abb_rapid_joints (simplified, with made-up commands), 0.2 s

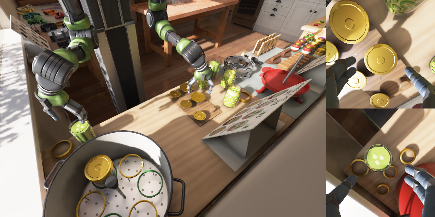R joints 29 -18 123 -41 -110 -89, 263 -397 194, 0 0 -100, 67 74 1, 94, tips 0 -56 146, 12 55 146, -12 55 147. L joints -8 -18 103 -34 -62 -120, 391 231 78, 0 0 -100, 75 67 0, 95, tips 0 57 145, 12 -56 147, -12 -55 147. Torso joints 792. Base. Camera 787 -332 641, -54 41 -73, 62 79 -2
T_ROB_R: MoveAbsJ [28.5,-18.0,122.9,-41.3,-110.0,-89.3], v10, fine, tool0;
T_ROB_R: g_MoveTo 93.8;
T_ROB_R: Set_thumb [0.0,-56.0,145.7];
T_ROB_R: Set_index [11.5,55.0,146.4];
T_ROB_R: Set_middle [-11.5,54.9,146.6];
T_ROB_L: MoveAbsJ [-8.0,-17.7,103.2,-33.7,-61.6,-120.2], v10, fine, tool0;
T_ROB_L: g_MoveTo 95.4;
T_ROB_L: Set_thumb [0.0,56.8,145.1];
T_ROB_L: Set_index [11.5,-55.9,146.9];
T_ROB_L: Set_middle [-11.5,-55.4,146.9];
Set_torso [792.3];
Set_base [0.0,0.0,0.0];

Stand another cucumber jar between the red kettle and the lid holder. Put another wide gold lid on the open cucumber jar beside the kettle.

T_ROB_R: MoveAbsJ [29.6,-18.2,118.2,-40.2,-110.1,-82.0], v150, fine, tool0;
T_ROB_R: Set_thumb [0.0,-55.9,145.8];
T_ROB_R: Set_index [11.5,54.6,146.5];
T_ROB_R: Set_middle [-11.5,55.0,146.7];
T_ROB_L: g_MoveTo 96.1;
T_ROB_L: Set_thumb [0.0,57.1,145.1];
T_ROB_L: Set_index [11.5,-56.7,146.9];
T_ROB_L: Set_middle [-11.5,-55.6,146.9];
Set_base [0.1,0.0,0.0];
